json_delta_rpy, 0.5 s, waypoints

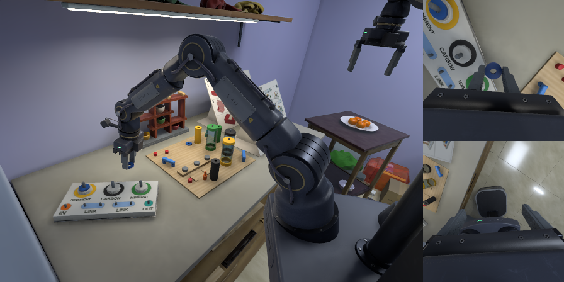R 440 -64 486, 0 0 -100, 0 -100 0, 110. L 246 726 98, 3 13 -99, 99 -15 1, 33. Base. Camera -374 374 603, 86 7 -50, 13 -99 8

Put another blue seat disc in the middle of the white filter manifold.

{"right": {"position": {"x": 0.2, "y": -0.1, "z": -0.1}, "rotation": {"roll": 0.0, "pitch": -0.1, "yaw": 0.0}}, "left": {"position": {"x": -73.9, "y": 28.5, "z": -8.6}, "rotation": {"roll": 0.3, "pitch": 0.5, "yaw": 0.6}, "grip": 0.26}, "base": {"forward": 0.1, "left": 0.3, "turn_left": 0.0}}
